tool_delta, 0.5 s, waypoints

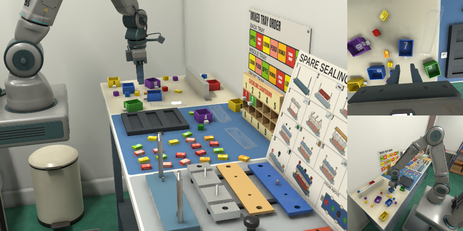R -135 478 1635, 3 100 1, 19 0 -98, 28. Base. Camera 558, -1 36 93, 100 3 0

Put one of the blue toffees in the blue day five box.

R454443515500496501500
